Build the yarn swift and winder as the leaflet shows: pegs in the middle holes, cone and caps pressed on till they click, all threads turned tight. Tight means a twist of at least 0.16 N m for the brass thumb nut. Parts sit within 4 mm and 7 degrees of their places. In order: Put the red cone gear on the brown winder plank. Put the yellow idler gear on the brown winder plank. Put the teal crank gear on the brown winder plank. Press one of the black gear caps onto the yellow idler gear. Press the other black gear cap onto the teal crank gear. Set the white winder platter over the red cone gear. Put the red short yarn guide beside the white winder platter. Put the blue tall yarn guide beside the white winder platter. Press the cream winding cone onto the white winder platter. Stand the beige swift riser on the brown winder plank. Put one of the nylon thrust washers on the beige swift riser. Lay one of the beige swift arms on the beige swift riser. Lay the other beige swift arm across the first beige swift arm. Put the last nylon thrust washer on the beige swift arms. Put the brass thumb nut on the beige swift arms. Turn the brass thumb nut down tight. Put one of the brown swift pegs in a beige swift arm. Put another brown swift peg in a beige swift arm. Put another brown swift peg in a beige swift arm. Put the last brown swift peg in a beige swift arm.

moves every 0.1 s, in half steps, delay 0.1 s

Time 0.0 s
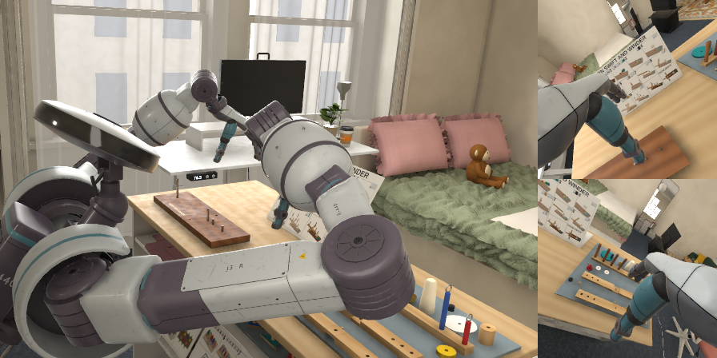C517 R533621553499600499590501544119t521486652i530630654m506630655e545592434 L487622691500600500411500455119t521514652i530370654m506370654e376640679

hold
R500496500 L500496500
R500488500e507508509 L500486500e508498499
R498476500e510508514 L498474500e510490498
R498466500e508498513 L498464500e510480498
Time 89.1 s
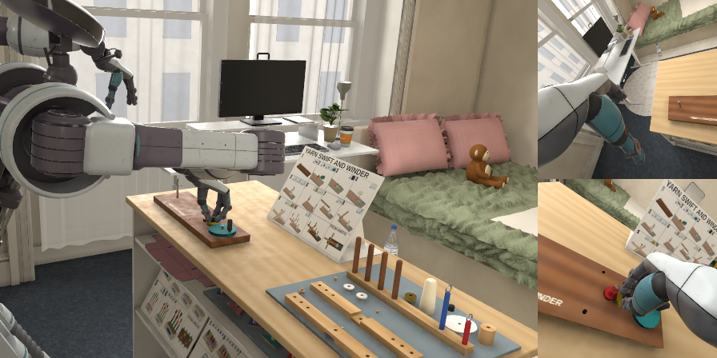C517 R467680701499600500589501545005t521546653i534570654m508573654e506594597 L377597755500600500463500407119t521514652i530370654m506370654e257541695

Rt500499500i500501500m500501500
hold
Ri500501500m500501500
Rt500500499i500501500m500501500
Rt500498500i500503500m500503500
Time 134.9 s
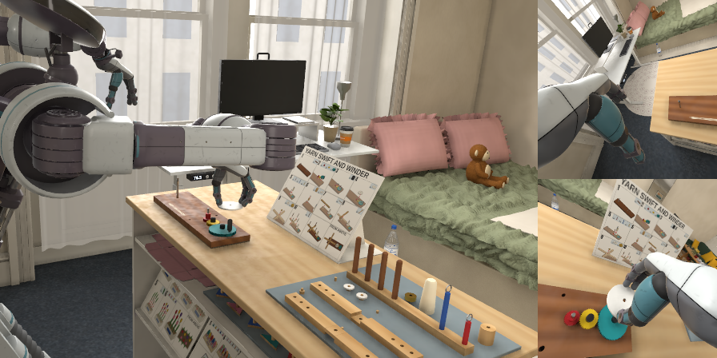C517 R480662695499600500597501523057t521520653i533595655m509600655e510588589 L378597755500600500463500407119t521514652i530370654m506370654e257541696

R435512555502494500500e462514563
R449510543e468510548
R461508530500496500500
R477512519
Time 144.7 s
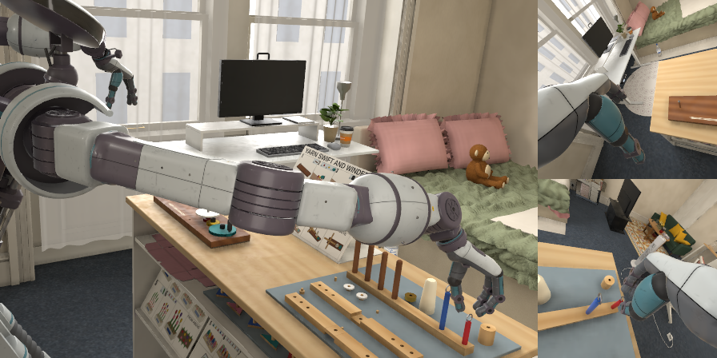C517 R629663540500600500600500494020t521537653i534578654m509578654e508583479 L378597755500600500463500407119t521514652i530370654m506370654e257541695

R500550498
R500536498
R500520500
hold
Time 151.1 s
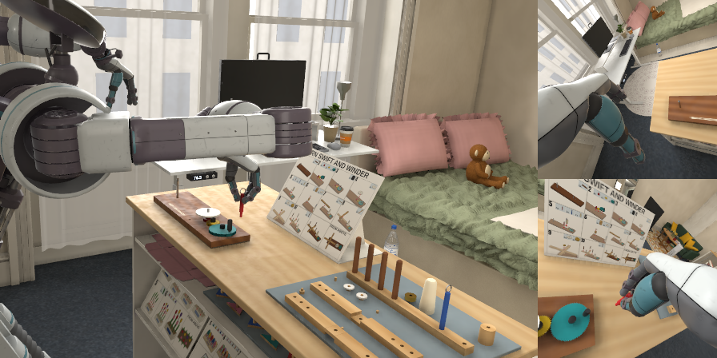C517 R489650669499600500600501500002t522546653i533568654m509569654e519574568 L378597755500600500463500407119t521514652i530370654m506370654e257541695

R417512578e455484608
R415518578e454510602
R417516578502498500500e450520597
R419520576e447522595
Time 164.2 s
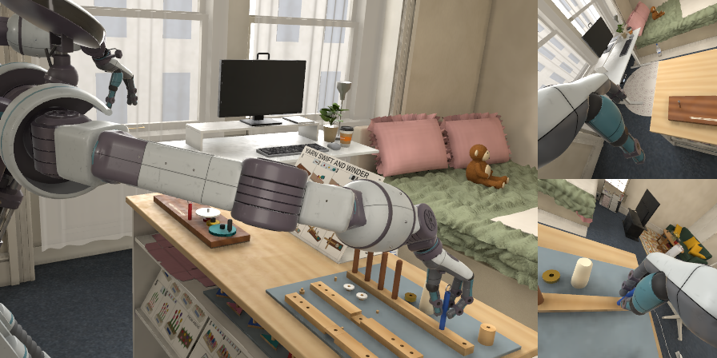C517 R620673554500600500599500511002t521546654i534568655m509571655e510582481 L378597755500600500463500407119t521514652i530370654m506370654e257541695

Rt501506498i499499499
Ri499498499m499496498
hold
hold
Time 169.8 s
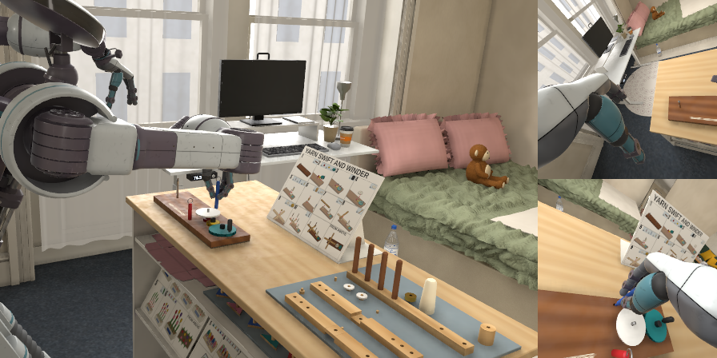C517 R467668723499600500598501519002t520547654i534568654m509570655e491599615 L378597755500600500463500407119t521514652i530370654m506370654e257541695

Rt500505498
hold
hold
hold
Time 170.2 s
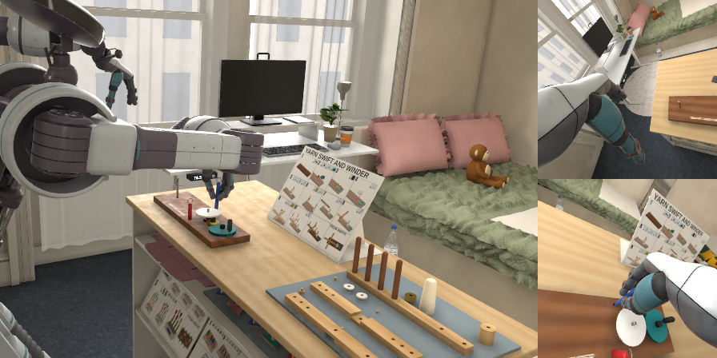C517 R468668723499600500598501519001t521547653i534568654m509571655e492599615 L378597755500600500463500407119t521514652i530370654m506370654e257541695

hold
R500502502
R500504502
R500508500
R500508500
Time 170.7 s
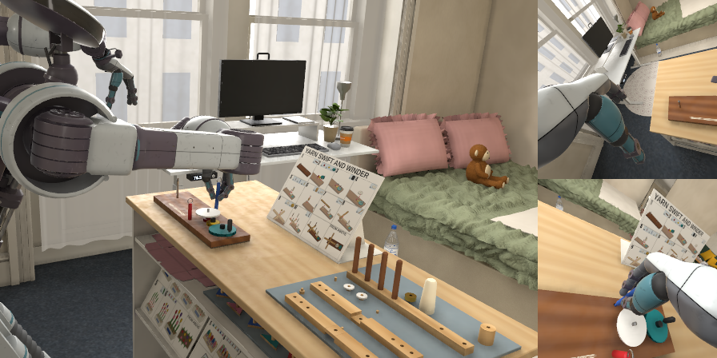C517 R468668723499600500598501519002t521547653i534568654m509571655e491599615 L378597755500600500463500407119t521514652i530370654m506370654e257541695

R500508500
R500510500
R500512500
R500500500m500496498
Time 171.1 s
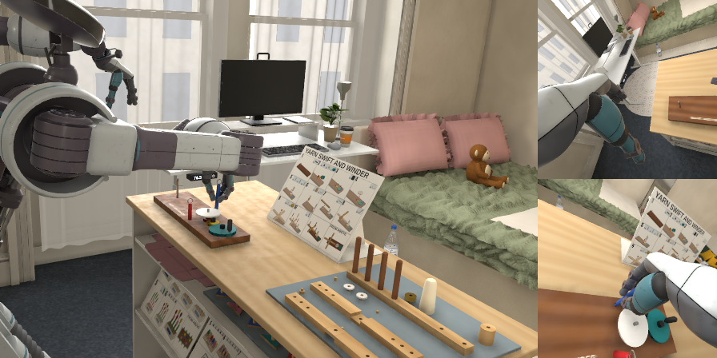C517 R468670723500600500598501519001t521547653i534568654m509570655e491600615 L378597755500600500463500407119t521514652i530370654m506370654e257541695

Rt501505498i499498499
hold
Rt501506499
hold
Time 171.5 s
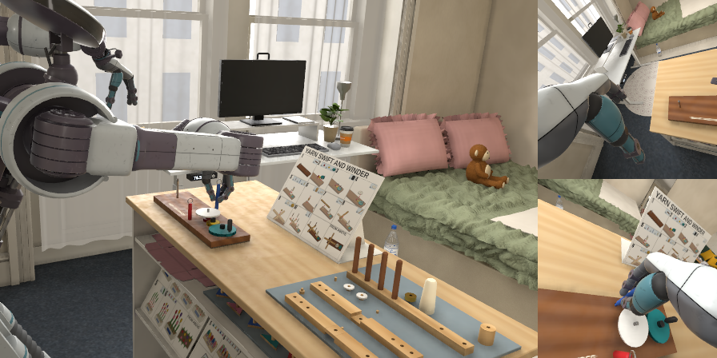C517 R468670723499600500598501519001t521547653i534568654m509570654e491601615 L378597755500600500463500407119t521514652i530370654m506370654e257541695

hold
Rt500504499m500497499
R500498500
R500496500498502500500
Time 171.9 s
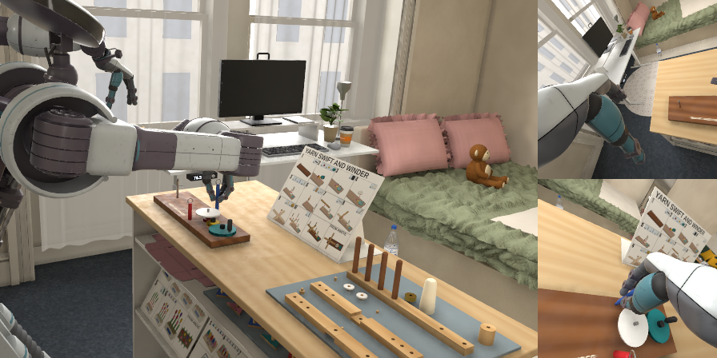C517 R468670723499600500598501519001t521547653i534568654m509570654e491600615 L378597755500600500463500407119t521514652i530370654m506370654e257541695

R500496500498502498500
R500498500499500496500
R500500500
R500504500
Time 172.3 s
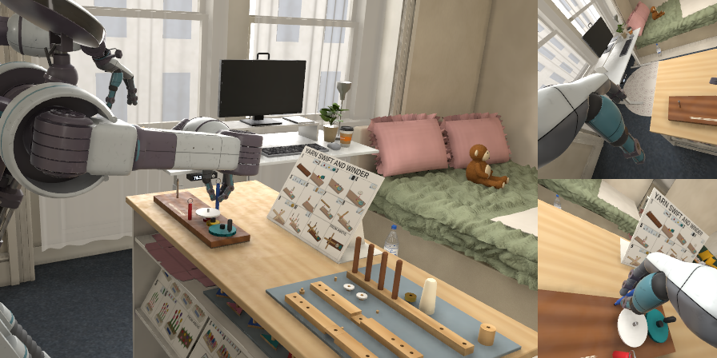C517 R468669723501600499598499518002t521547653i534568654m509570655e491600616 L378597755500600500463500407119t521514652i530370654m506370654e257541695

R500508500
R500510500
R500500500
Rt500506499
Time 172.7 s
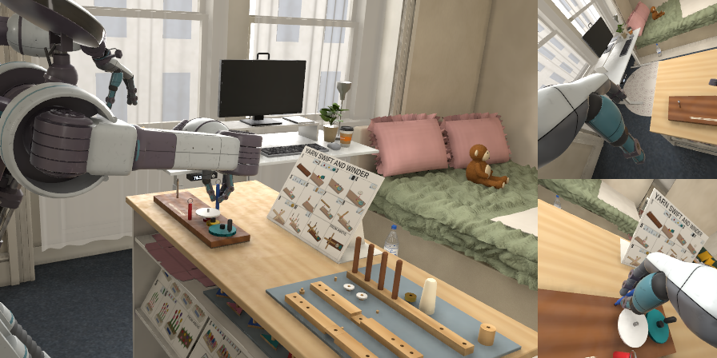C517 R468670723501600499598499518001t521547653i534568654m509570654e490600616 L378597755500600500463500407119t521514652i530370654m506370654e257541695

Rt500506498
hold
Rm500496498
hold
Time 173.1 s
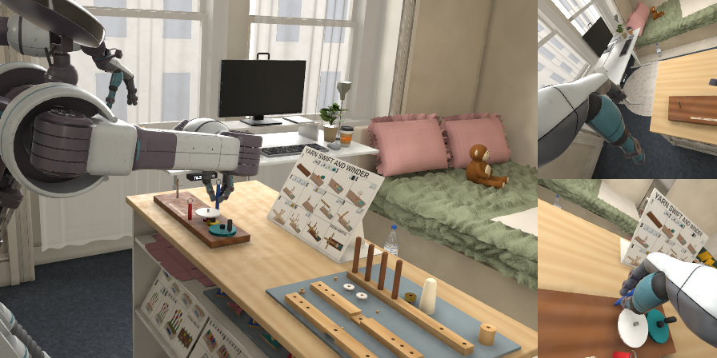C517 R468670723501600499598499518001t521548653i534568654m509570655e490600616 L378597755500600500463500407119t521514652i530370654m506370654e257541695

Rt500505499
R500498500m500497499
R500496500i500498500
R498496500498500498500
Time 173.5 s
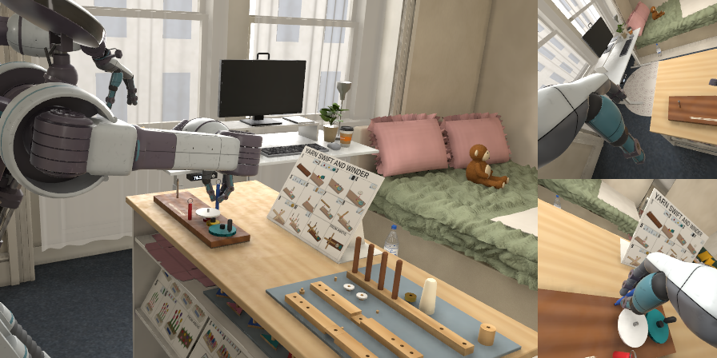C517 R468670723501600499598499518001t521547654i534568654m509570654e490600616 L378597755500600500463500407119t521514652i530370654m506370654e257541695

R498498502497500495500
R498502502496500497500
R498504502
R500508500
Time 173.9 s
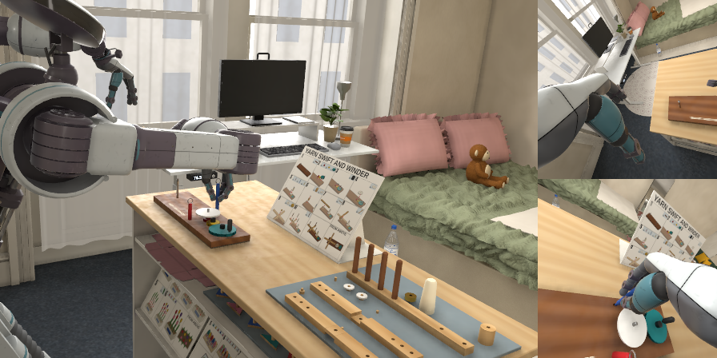C517 R468669723503600497598497518001t521547654i534568655m509570655e489600617 L378597755500600500463500407119t521514652i530370654m506370654e257541695

R500510500
R500500500
hold
Rt500506498i499498499
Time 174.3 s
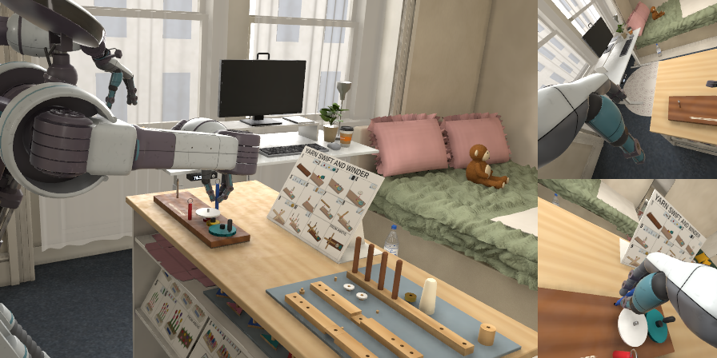C517 R467670723503600497598498518001t521547654i534568655m509570655e489600617 L378597755500600500463500407119t521514652i530370654m506370654e257541695

Rm500496498
hold
hold
hold
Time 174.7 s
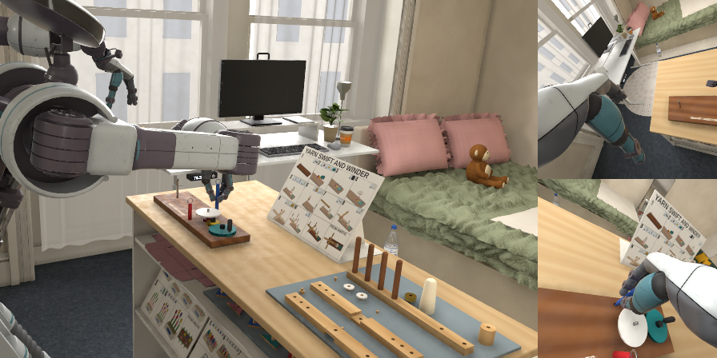C517 R467670723503600497598498518001t521547653i534568654m509570654e489600617 L378597755500600500463500407119t521514652i530370654m506370654e257541695

R500498500
R500496500
R502494502
hold
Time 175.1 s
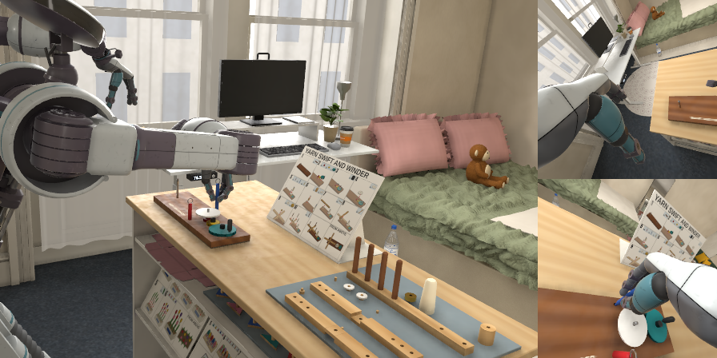C517 R467670723503600497598498518001t521547653i534568654m509570654e489600617 L378597755500600500463500407119t521514652i530370654m506370654e257541695

R500502502
R500508500
R500510500
R500510500
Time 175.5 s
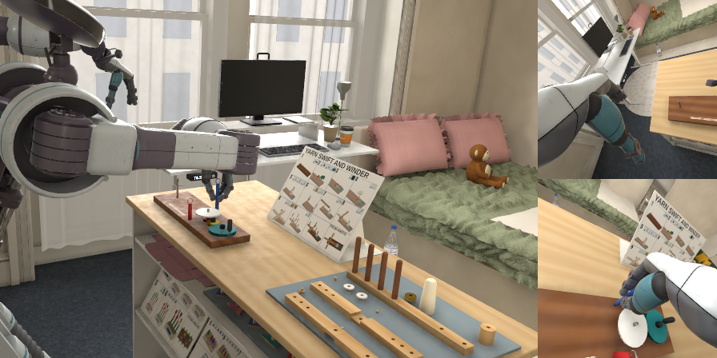C517 R468670724503600497598498518001t521547653i534568654m509570654e489600617 L378597755500600500463500407119t521514652i530370654m506370654e257541695

R500500500
hold
hold
hold
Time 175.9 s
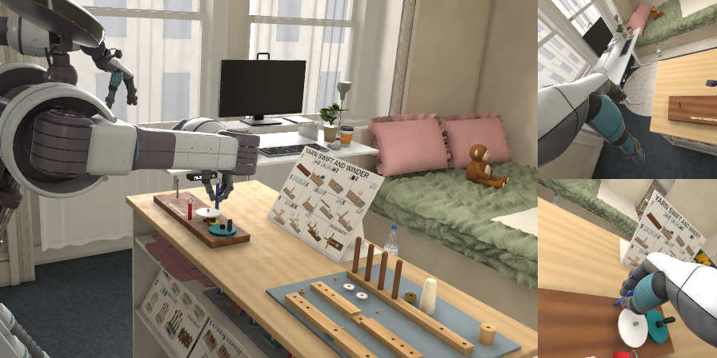C517 R468670724503600497598498518001t521547653i534568654m509570654e489601617 L378597755500600500463500407119t521514652i530370654m506370654e257541695

Rm499496499
hold
Rt500505499i499499500m500497499
R500506500
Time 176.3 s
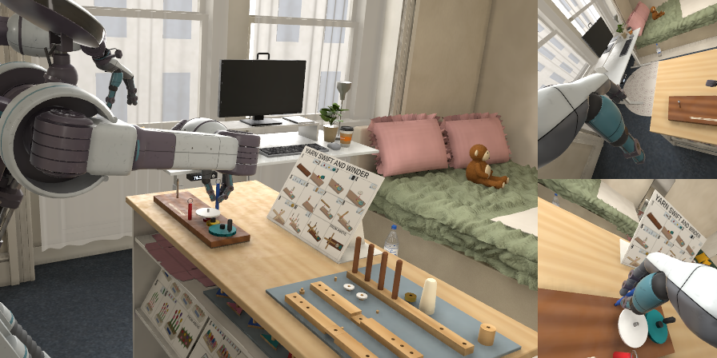C517 R468670724503600497598498518001t521547653i534568654m509570655e489601617 L378597755500600500463500407119t521514652i530370654m506370654e257541695

R500510500
R498514500i500498499
R500500500t500506498
hold
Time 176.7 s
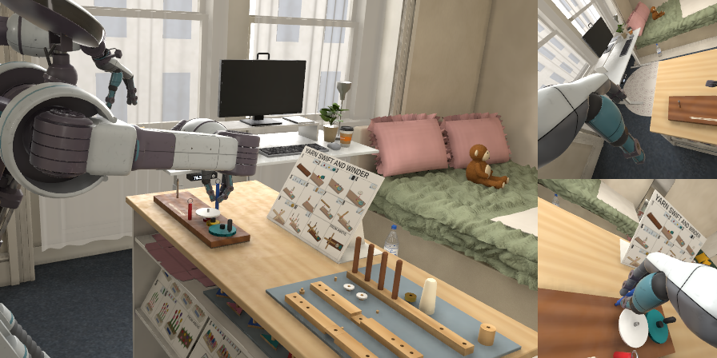C517 R467670724503600497598497518001t521547654i533568655m509569654e489601617 L377597755500600500463500407119t521514652i530370654m506370654e257541695

hold
hold
hold
hold
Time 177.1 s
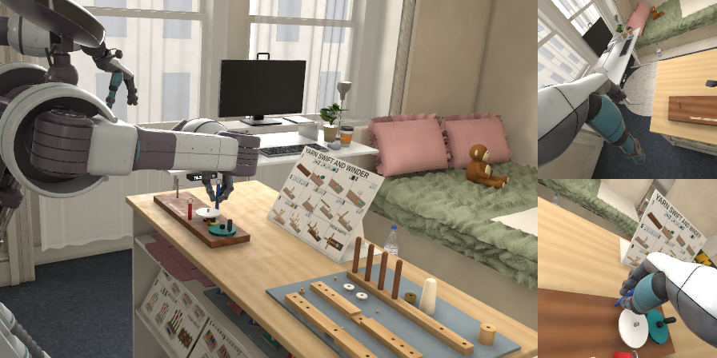C517 R468670724503600497598498518001t521547653i534569654m509570655e489601617 L378597755500600500463500407119t521514652i530370654m506370654e257541695

R500498500
R500496500
R500496500
R502496500500498500500
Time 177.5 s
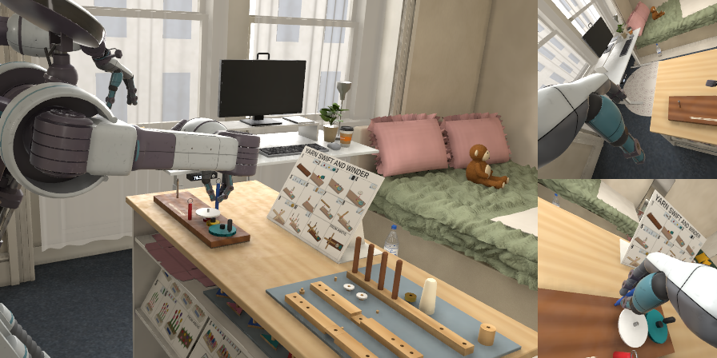C517 R468670724503600497598498518001t521547653i534569654m509570655e489601617 L378597755500600500463500407119t521514652i530370654m506370654e257541695

hold
R502502498
R500508500
R500510500
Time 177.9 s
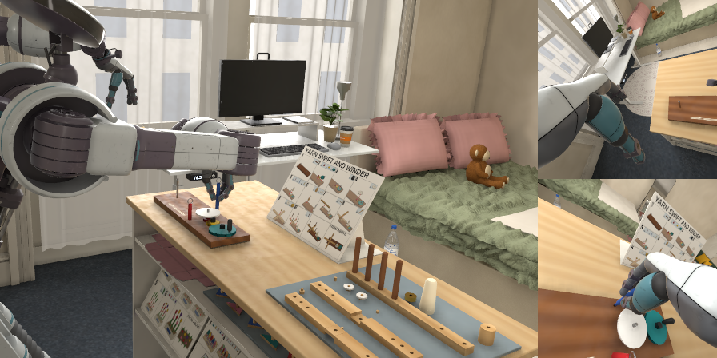C517 R468669724503600497598498519001t521547653i534569654m509570655e489601617 L378597755500600500463500407119t521514652i530370654m506370654e257541695

R500510500
R500512500
R500512500
R498512500e496516499
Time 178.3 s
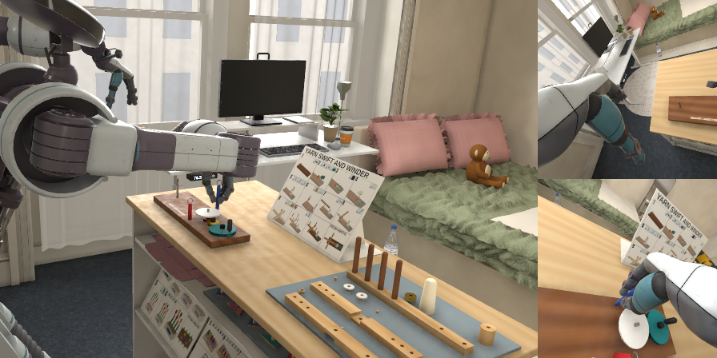C517 R468671724503600497598498519001t521547653i534569654m509570655e489602617 L378597755500600500463500407119t521514652i530370654m506370654e257541695

R500510500e496524497
R500512500e494528497
R500510500e496524497
hold
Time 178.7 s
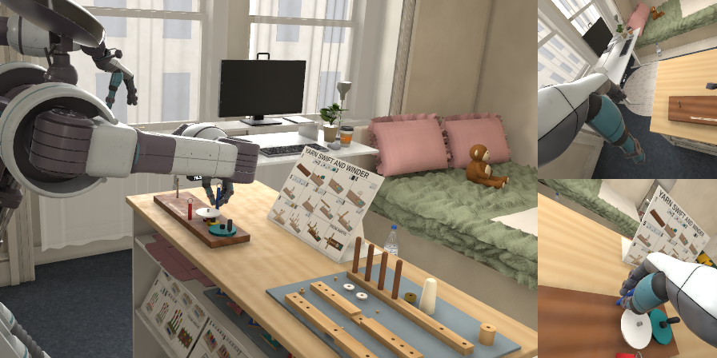C517 R468674724503600497598498519001t521547653i534569654m509570655e488606616 L378597755500600500463500407119t521514652i530370654m506370654e257541695

hold
hold
hold
Rt500503499i500499500m500498499
Rt500499500i500499500m500499500
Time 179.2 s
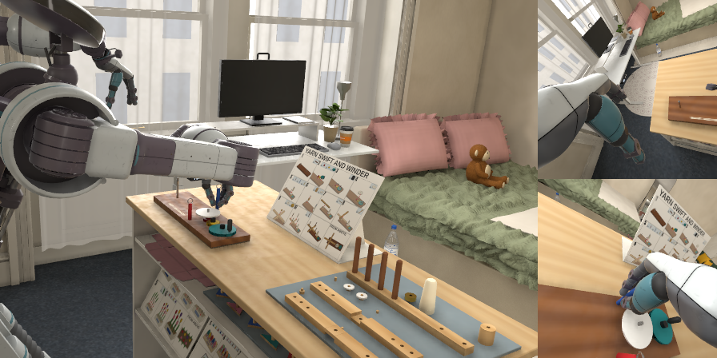C517 R468674724503600497598498519001t521547653i534569654m509570655e488608616 L378597755500600500463500407119t521514652i530370654m506370654e257541695

Ri500501500m500501500
hold
Rt500499500i500502500m500502500
Ri500502500m500502500
